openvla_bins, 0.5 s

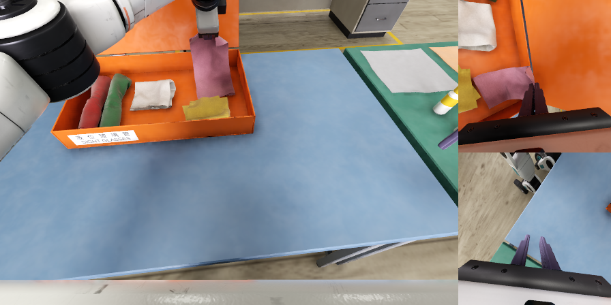R 358 -6 327, 0 57 82, -55 -68 48, 27. L -63 -344 618, -7 -7 99, -9 -99 -8, 3. Base. Head 0 55. Camera 461, 0 -57 -82

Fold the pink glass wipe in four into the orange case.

128 128 128 128 128 128 53 128 137 155 144 126 130 3 128 128 128 128 128
